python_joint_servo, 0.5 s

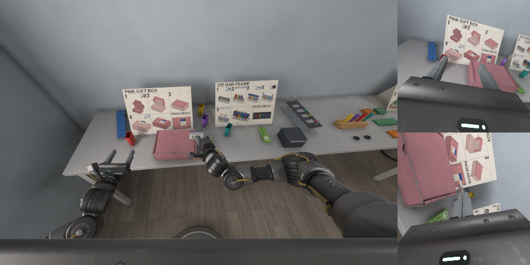R joints 49 18 -106 98 51 -48 -40, 571 8 1036, 87 40 -28, 31 1 95, 0. L joints -9 50 -48 128 54 -24 20, 458 336 1080, 99 0 -15, 0 -100 0, 72. Torso joints 928. Base. Head 0 50. Camera 127 0 1619, 64 0 -77, 0 -100 0
right.servo_j([0.851, 0.321, -1.852, 1.715, 0.898, -0.833, -0.690])
right.gripper.move(0.000)
left.servo_j([-0.158, 0.869, -0.833, 2.235, 0.950, -0.421, 0.343])
left.gripper.move(0.072)
torso.move(0.928)
base.move(0.000, 0.000, 0.000)
head.move(-0.001, 0.878)

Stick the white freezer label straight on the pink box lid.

right.servo_j([0.816, 0.032, -1.828, 1.430, 0.885, -0.851, -0.690])
left.servo_j([-0.158, 0.867, -0.834, 2.234, 0.949, -0.419, 0.343])
head.move(-0.004, 0.878)
